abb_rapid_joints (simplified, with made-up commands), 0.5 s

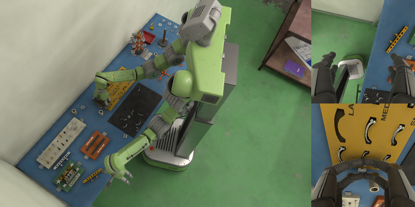R joints -28 24 15 58 153 109 4, 540 88 11, 4 19 -98, -98 19 0, 0, tips 18 -7 131, 18 6 131, -18 6 132, -18 -7 131. L joints 57 -22 79 54 123 144 -124, 297 533 129, 0 0 -100, 98 -18 0, 126, tips 18 74 147, 18 -74 147, -18 -74 147, -18 74 147. Torso joints 740. Base. Camera 149 791 1505, 2 -47 -88, -97 -21 9
T_ROB_R: MoveAbsJ [-27.9,23.9,14.5,58.2,153.5,108.9,4.1], v10, fine, tool0;
T_ROB_R: g_MoveTo 0.0;
T_ROB_R: Set_thumb [18.2,-7.1,130.8];
T_ROB_R: Set_index [18.4,6.1,131.1];
T_ROB_R: Set_middle [-18.4,5.9,131.7];
T_ROB_R: Set_ring [-18.4,-6.9,131.3];
T_ROB_L: MoveAbsJ [57.2,-21.7,79.0,53.7,123.2,143.9,-124.2], v10, fine, tool0;
T_ROB_L: g_MoveTo 126.1;
T_ROB_L: Set_thumb [18.4,74.0,146.6];
T_ROB_L: Set_index [18.4,-74.1,146.5];
T_ROB_L: Set_middle [-18.4,-74.1,146.5];
T_ROB_L: Set_ring [-18.4,74.1,146.5];
Set_torso [739.5];
Set_base [0.0,0.0,0.0];

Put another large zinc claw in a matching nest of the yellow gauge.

T_ROB_R: MoveAbsJ [-27.9,23.8,14.6,58.3,153.4,108.9,4.1], v10, fine, tool0;
T_ROB_R: g_MoveTo 13.5;
T_ROB_R: Set_thumb [18.4,-14.8,130.7];
T_ROB_R: Set_index [18.4,14.7,131.0];
T_ROB_R: Set_middle [-18.4,14.9,130.7];
T_ROB_R: Set_ring [-18.4,-14.7,130.4];
